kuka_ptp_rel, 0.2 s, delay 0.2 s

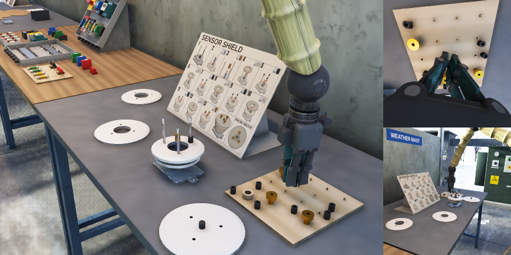R joints 122 28 -22 93 12 -25 2, 644 -644 64, 1 0 -100, -74 -68 0, 7. Torso joints 775. Camera -137 -812 555, 78 44 -43, 49 -87 0

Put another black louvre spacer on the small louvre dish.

PTP_REL {A1 2.82, A2 -4.08, A3 0.15, A4 5.61, A5 0.81, A6 1.64, A7 2.07}
GRIP(0.0)
